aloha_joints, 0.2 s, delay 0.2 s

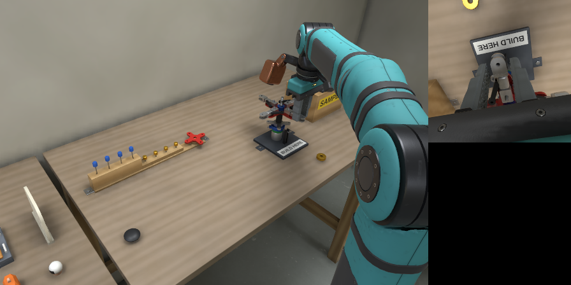R joints 43 -4 101 0 82 -42, 473 -381 985, 1 -1 -100, 2 100 -1, 27. Camera 0 378 1499, 60 -54 -59, -66 -76 2
[0.748, -0.064, 1.764, 0.003, 1.428, -0.725, 0.25]

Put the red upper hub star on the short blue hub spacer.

[0.716, -0.061, 1.705, 0.003, 1.487, -0.712, 0.35]
